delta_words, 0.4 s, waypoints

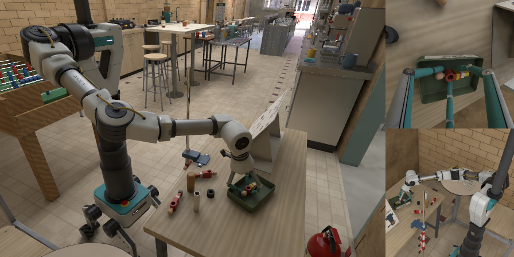R 232 638 624, 29 94 16, 92 -32 23, 39, tips 0 -25 199, 22 13 199, -23 13 199. Base. Camera 661, 1 50 86, 100 -2 0

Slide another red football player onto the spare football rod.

R right 1 up 25 away 2 tipaway 2 cw 6 tipleft 1 open 6t500496500i503501500m498501500 B500500500
